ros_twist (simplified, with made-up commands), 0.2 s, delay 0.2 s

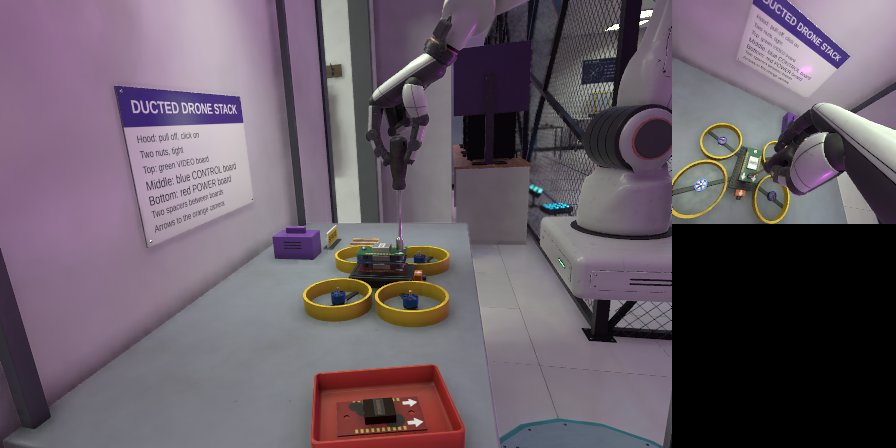R 489 71 1144, 0 1 -100, 96 -26 0, 23, tips 21 44 176, 33 88 178, 9 89 178, -14 60 80, -31 60 72. Base. Camera 383 887 1215, 28 -93 -25, -96 -27 -8

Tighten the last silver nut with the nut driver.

twist: {linear: {x: 0.000, y: 0.000, z: -0.004}, angular: {x: 0.03, y: 0.03, z: -1.62}}
gripper: {position: 0.008}
thumb: {thumb_x: 0.000, thumb_y: 0.000, thumb_z: 0.000}
index: {index_x: 0.000, index_y: 0.000, index_z: 0.000}
middle: {middle_x: 0.000, middle_y: 0.000, middle_z: 0.000}
ring: {ring_x: 0.000, ring_y: 0.000, ring_z: 0.000}
little: {little_x: 0.000, little_y: 0.000, little_z: 0.000}
cmd_vel: {linear: {x: 0.000, y: 0.000}, angular: {z: 0.00}}
